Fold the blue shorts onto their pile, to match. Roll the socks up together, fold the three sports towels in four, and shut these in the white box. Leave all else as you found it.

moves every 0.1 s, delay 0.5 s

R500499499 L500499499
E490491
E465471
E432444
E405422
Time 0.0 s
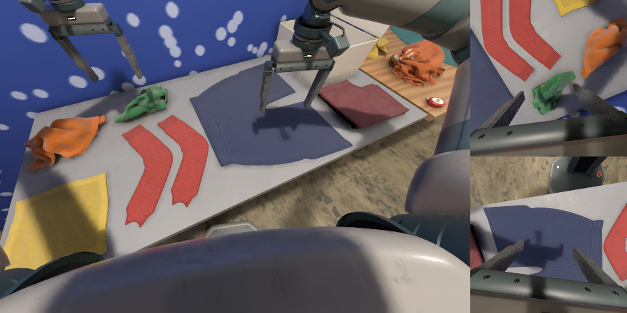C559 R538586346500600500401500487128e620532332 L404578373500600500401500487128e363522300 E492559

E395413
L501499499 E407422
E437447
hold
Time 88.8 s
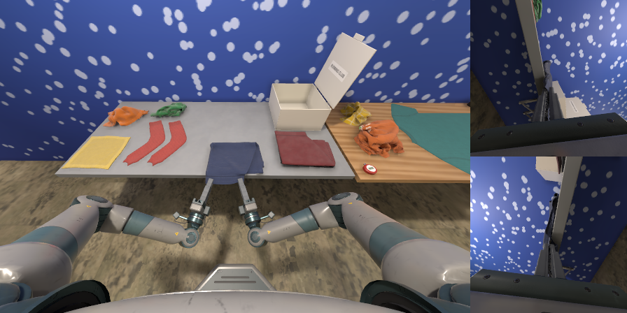C549 R506668358475492596500600509003e595629303 L471668358526491596499400491005e385623297 E500549

R500498494504500500515
R499500494505500500500
R499504493506500500515
R497509491508500500500
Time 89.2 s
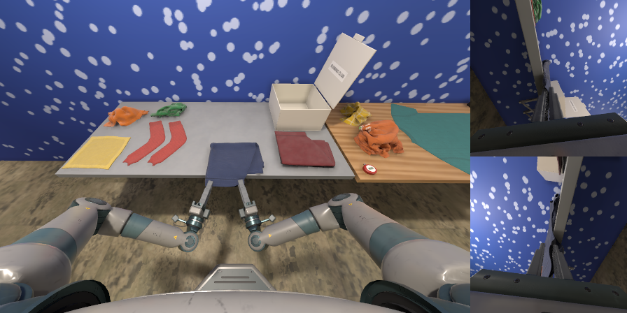C549 R506667355475491596500600509036e595630302 L471667355526491596499400491005e385623296 E500549

R497513490510500500515
R496513490509500500500
R497511492508500500500
R498507494
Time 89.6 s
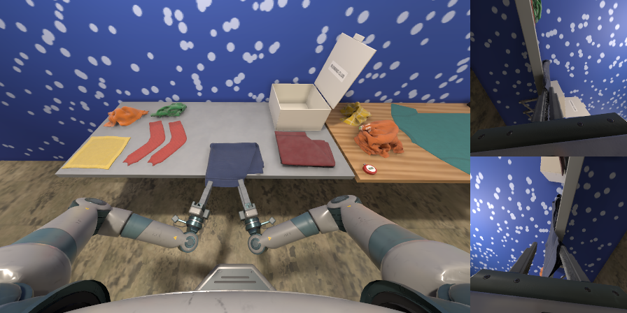C549 R506667353475486596500599514073e593632301 L471667355526491596499400491005e385623296 E500549

hold
hold
hold
hold
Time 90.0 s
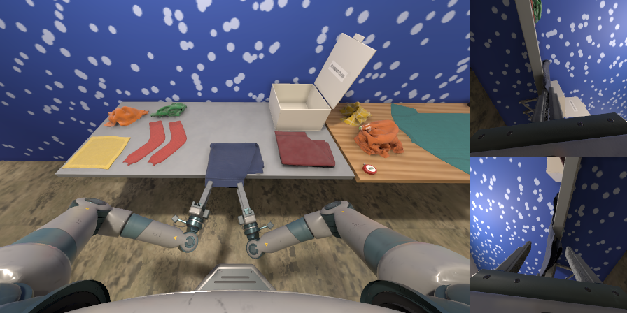C549 R504672350475475593500597526090e587637297 L471667355526491596499400491005e385623296 E500549

hold
hold
R501498506
R501498512499500500500
R501497519498500500500
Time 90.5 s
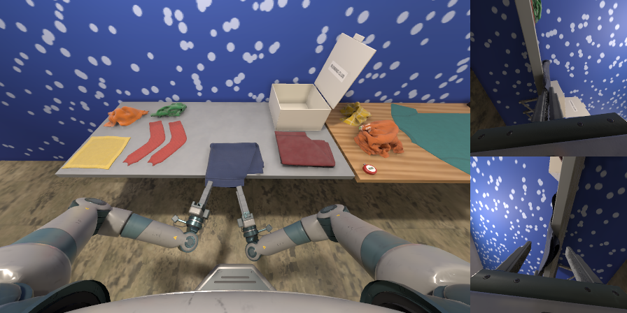C549 R504673349475473593500596528090e586638296 L471667355526491596499400491005e385623296 E500549

R501497521497500500500
R502495520497500500500
R501494515497500500487
R501494509497500500500
R500492504497500500486
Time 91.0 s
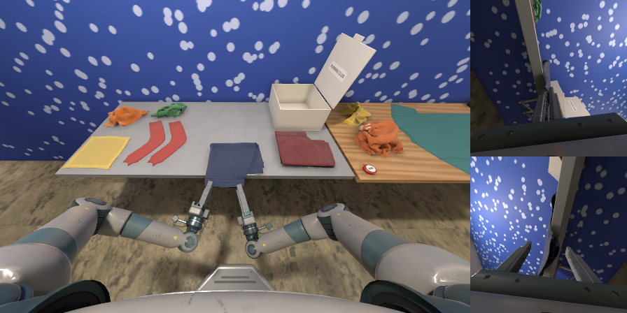C549 R504673353474474593500596527090e587637297 L471667355526491596499400491005e385623296 E500549

R501490502497500500500
R501489501497500500486
R501489500496500500500
R500490498496500500486
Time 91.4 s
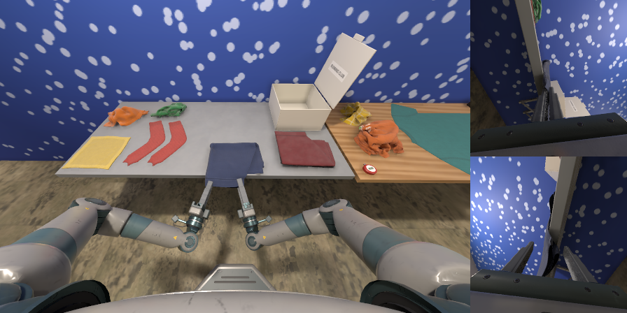C549 R505671359475478594500597522065e589634300 L471667355526491596499400491005e385623296 E500549

R500491497495500500500
R500493497495500500491
R500496498496500500500
R500499498497500500490
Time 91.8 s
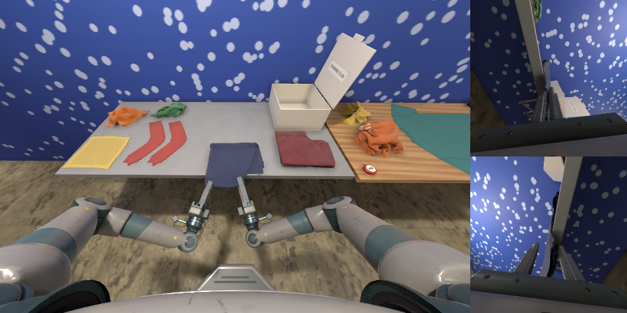C549 R505668360475483595500598518038e591632301 L471667355526491596499400491005e385623296 E500549

R500501498498500500500
R501502498498500500491
R501502499
R501502499499500500497
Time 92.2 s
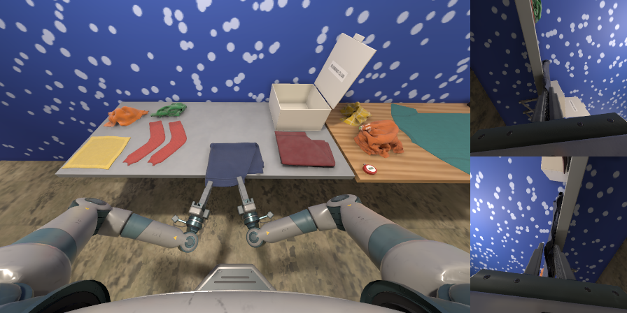C549 R505666359475488596500599512027e594630302 L471667355526491596499400491005e385623296 E500549

R500501499
R500501499
hold
hold
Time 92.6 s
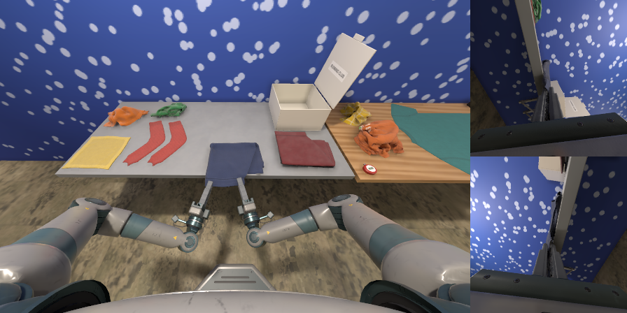C549 R505667359475491596500600510007e595630302 L471667355526491596499400491005e385623296 E500549

hold
hold
R500493501496500500500 L501493501497500501500
R500487503493500500500 L501486503493500501500
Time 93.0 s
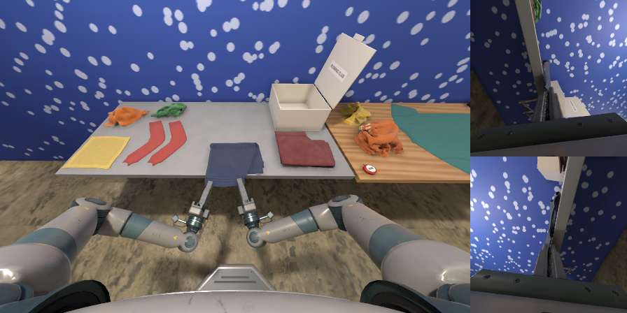C549 R505667359475491596500600509006e594630302 L471667355526491596499400491005e385623296 E500549

R501479506489500500500e513481514 L500478506489500500500
R501476507487500500500 L500474507487500500500e483473512
R501472508486500500500 L500471508486500500500e483470514
R500471508485500500500 L501470509485500500500e484468515
R500471509485500501500 L501470509485500500500e484467515
R500471510485500501500 L501470510485500500500
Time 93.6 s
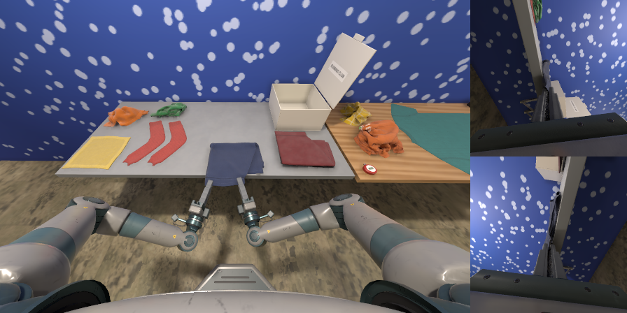C549 R505665360475497597500600503006e597627304 L471665356526497596500400496005e382619297 E500549

R500473511485500500500 L500472512485500500500
R501474513486500500500 L500473514485500500500
R500475517486500500500 L500474517485500500500
R500476520485500500500e505463521 L501475520485500500500e495458520
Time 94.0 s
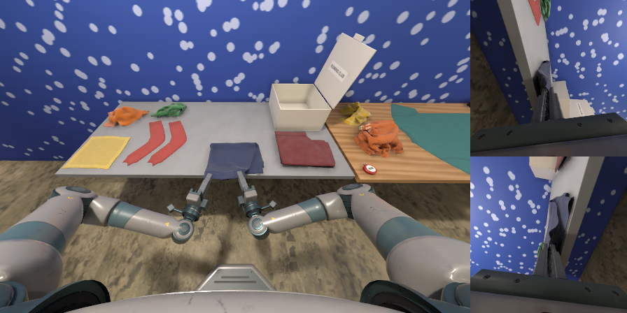C549 R505655363475514596500599485006e602618310 L471655359526514596500401515005e376608302 E500549

R500476523485500500500e504459522 L501475524485500500500e497455521
R501476525485500500500 L501475527485500500500e497453519
R501477527485500500500 L500475528485500500500e499453517
R501476527485500500500 L500475528485500500500e500451516
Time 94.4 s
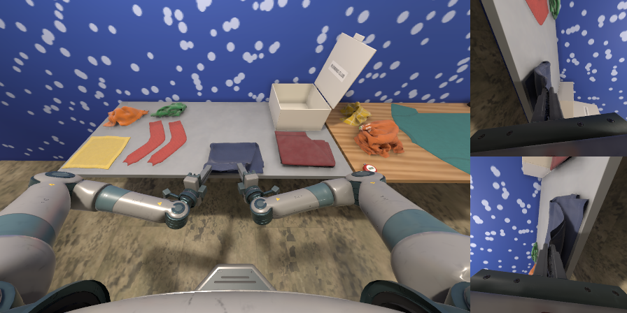C549 R505646367475532591500595467006e605608316 L471645364526532591500406533005e372596308 E500549

R500476527485500500500 L500474528485500500500
R501475526485500500500 L500474528485500500500
R500475524485500501500 L501473526485500500500
R500474522486500501500 L501473523486500500500
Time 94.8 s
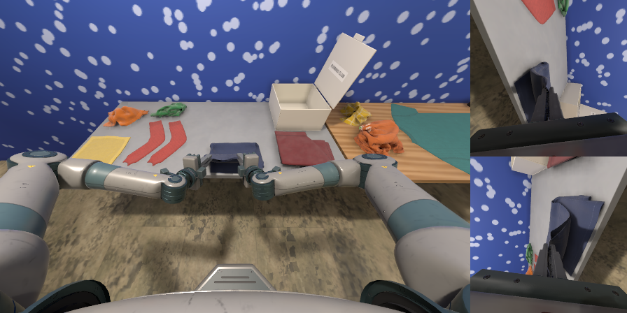C549 R505638376475548584500587451006e606594323 L471636373526548584500413550005e371580314 E500549

R500473518487500500500 L501472519486500500500
R501472515487500500500 L500471515487500500500
R500471510488500500500 L500469510488500500500
R500469505488500500500 L500468506489500500500e509463504
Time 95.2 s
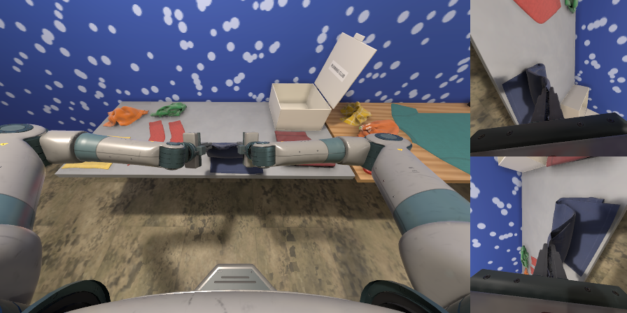C549 R505629386475563574500576435006e606579328 L471627384526563573500424565005e372563319 E500549

R500467500489500500500e495469506 L501467501489500500500e508466503
R500465497489500500500e495468505 L501465498489500500500
R500464496490500500500 L500463496489500500500
R500462495490500500500 L500462495490500500500
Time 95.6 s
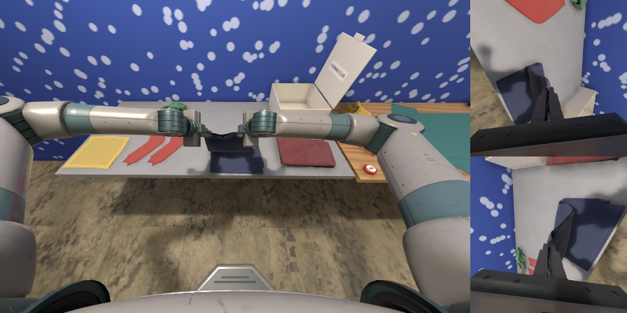C549 R505619394475575561500563422006e604567332 L471616391526575561500437578005e375549321 E500549

R501460495490500500500 L500460495490500500500
R501459495491500500500 L501459495491500500500e509475501
R500459494492500500500 L501458496491500500500
R500459494492500500500 L500458496492500501500
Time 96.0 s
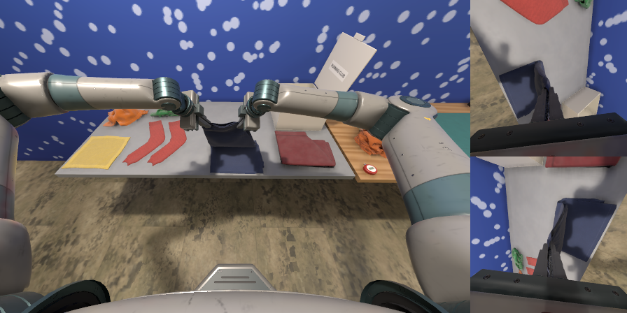C549 R505608394475582551500553415006e603556333 L471605392526582551500447585005e377537321 E500549

R500460494493500500500 L500460496493500501500
R501460495494500500500 L500460496495500500500
R500460494496500500500 L501460494496500500500
R500459492496500500500 L500459493496500500500e508480498
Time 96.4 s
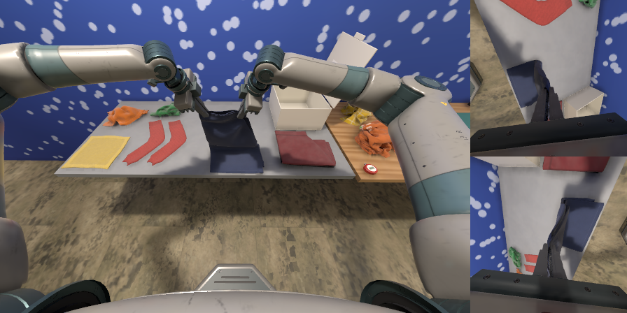C549 R505594392475588541500543409006e600546334 L471591390526587541500457591005e379528320 E500549

R500458489497500500500 L500458490496500500500e508479497
R501457486497500500500 L500457488497500500500e507479496
R501457484497500500500 L500457485497500500500e506481495
R500457483 L501457483e507480495
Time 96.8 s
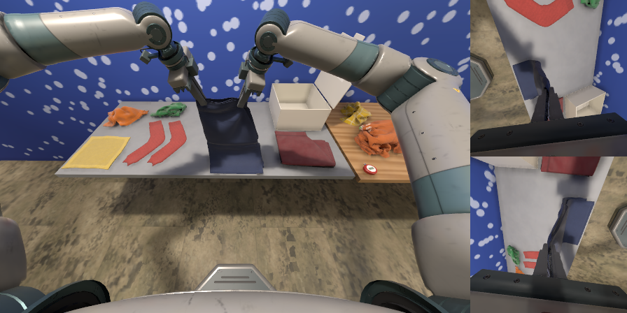C549 R505579391475591533500534406006e597538334 L471575389526591533500466594005e382521320 E500549

R500458482498500500500 L501458482497500500500e507480494
R500460482498500500500 L501460482
R501463482498500500500 L500463483498500500500
R501466484498500501500 L500467484498500500500
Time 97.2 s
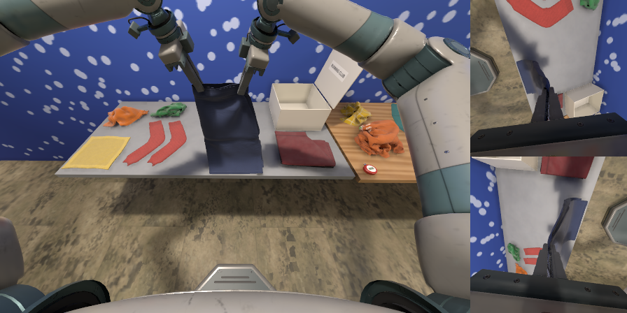C549 R505566387475592530500531405006e595529333 L470562386526592530500469595005e384513318 E500549

R501471486 L500471486
R501476489498500500500e496485496 L501477489
R500485493499500500500 L501485492499500500500
R500492496
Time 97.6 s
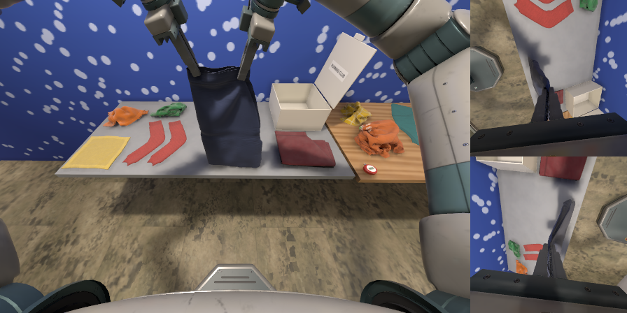C549 R505551382475593527500528404006e593521332 L471548381526593527500472596005e385506315 E500549

L500498498
hold
hold
hold
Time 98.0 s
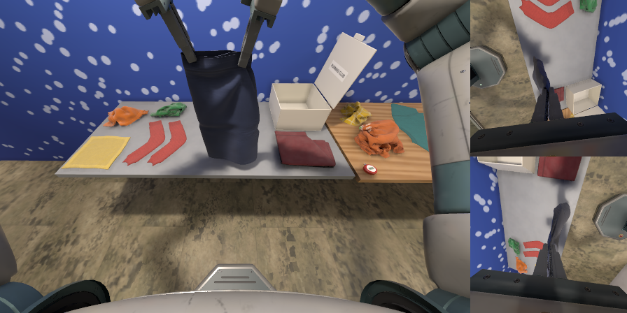C549 R505541377474593525500526403006e592515330 L471538376527593526500473596005e386502314 E500549

hold
R501498497 L501498497
R501498497
R501498497
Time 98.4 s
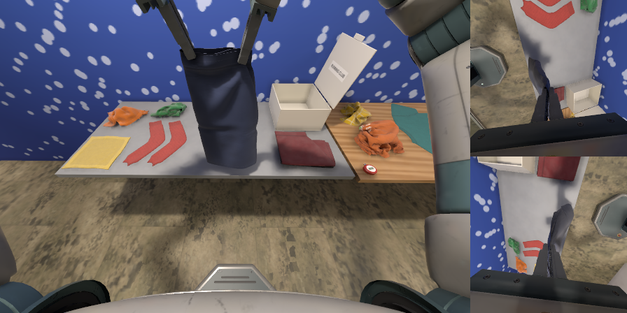C549 R505541377474593525500526403006e592515330 L470537376526593525500474597005e386502313 E500549

hold
hold
hold
hold
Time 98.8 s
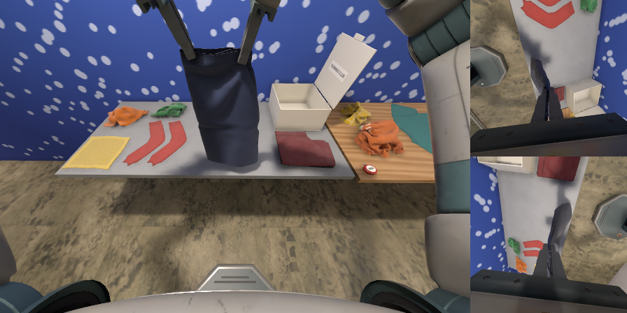C549 R505541377474593525500526403006e593515330 L471537376526593525500474597005e386502313 E500549

hold
hold
hold
hold
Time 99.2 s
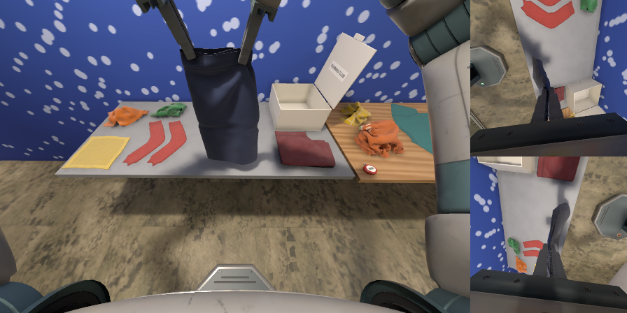C549 R505541376474593525500526403006e593515330 L471537376526593525500474597005e386502313 E500549

hold
hold
hold
hold
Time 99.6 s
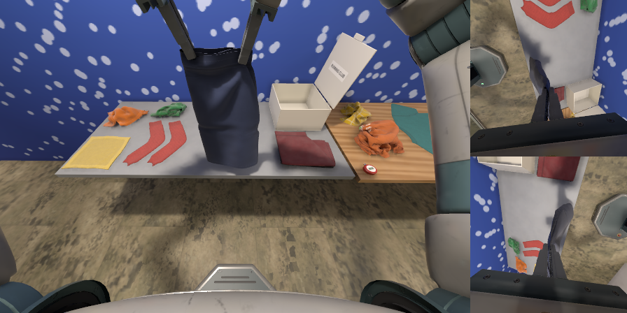C549 R505541376474593525500526403006e593515330 L471537376526593525500474597005e386502313 E500549

hold
hold
hold
hold
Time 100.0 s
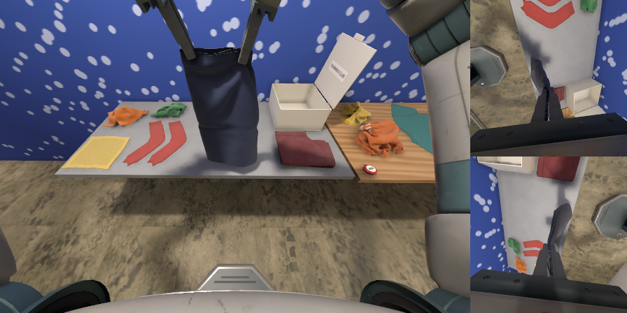C549 R505541376474593525500526403006e593515330 L471537376526593525500474597005e386502313 E500549

hold
hold
hold
hold
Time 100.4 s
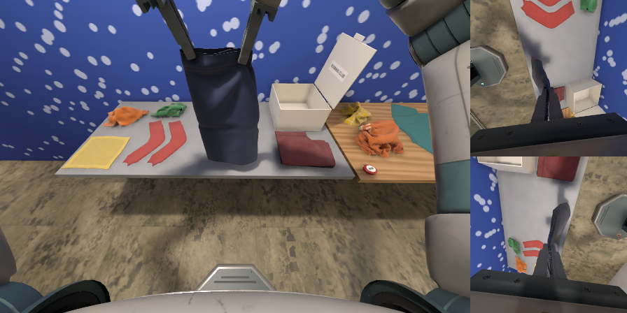C549 R505541376474593525500526403006e593515330 L471537376526593525500474597005e386502313 E500549

hold
B501498500
B503493500
B506485500
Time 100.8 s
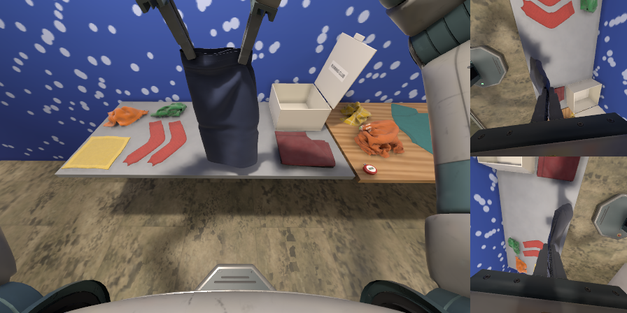C549 R505541376474593525500526403006e593515330 L471537376526593525500474597005e386502313 E500549

B510476500
B513466500
B516458500
L504499499500500501500 B519452500
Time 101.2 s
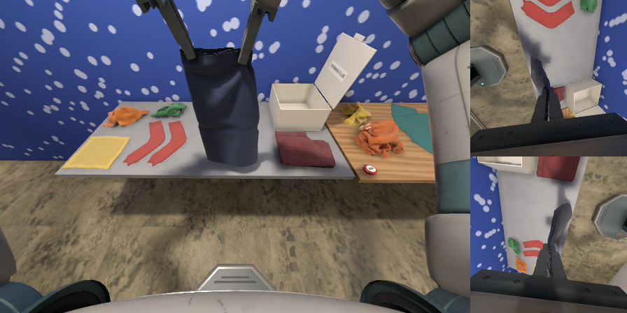C549 R505541376474593525500526403006e594515330 L471537376527593525500474597005e387502314 E500549

B522447500
B524442500
B525439500
B525437500
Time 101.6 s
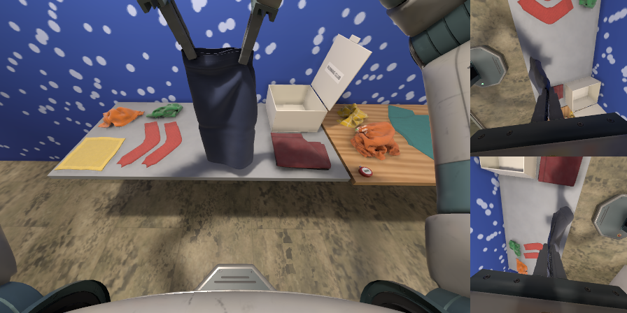C549 R506541377475593525500526403006e597515331 L471537376527593525500474597005e391502315 E500549

B526436500
R501498497 B526436500
B525438500
B523442500
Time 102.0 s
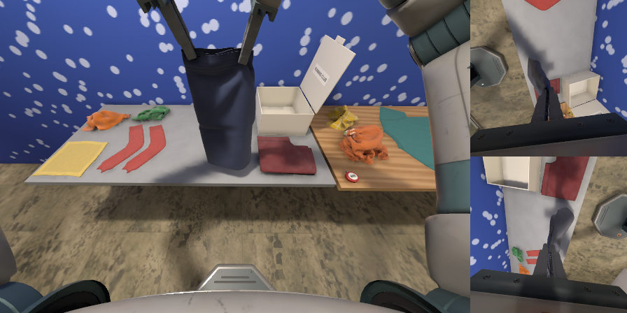C549 R505541377474593525500526403006e597515332 L471537376526593525500474597005e390502315 E500549

B522446500
B520451500
B517458500
B513466500
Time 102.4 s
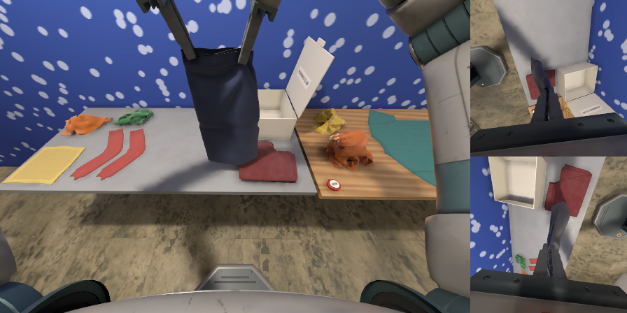C549 R505541376474593525500526403006e596515331 L471537376526593525500474597005e389502315 E500549

B510474500
B507482500
B504491500
hold
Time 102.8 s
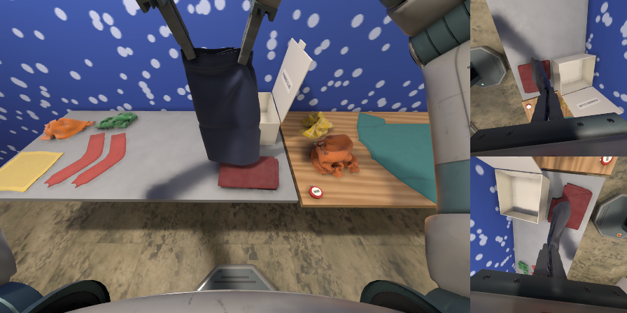C549 R505541376474593525500526403006e594515331 L471537375526593525500474597005e388502314 E500549

hold
hold
hold
hold
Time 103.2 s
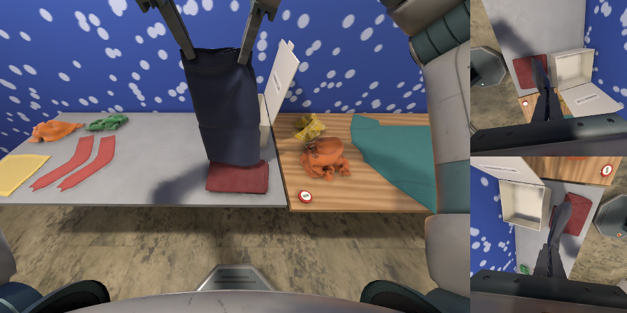C549 R505541376474593525500526403006e592515330 L470537375526593525500474597005e385502313 E500549

hold
hold
hold
R500499498
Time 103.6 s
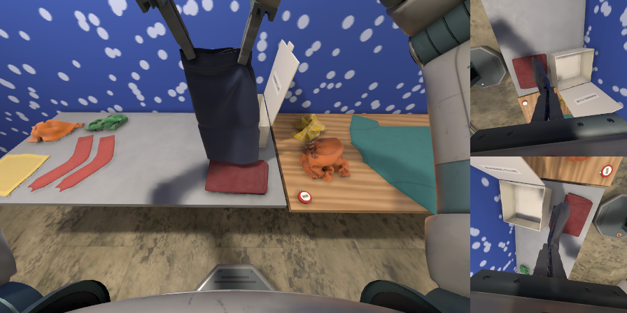C549 R505541376475593525500526403006e593515330 L471537376526593525500474597005e387502314 E500549

hold
hold
hold
hold
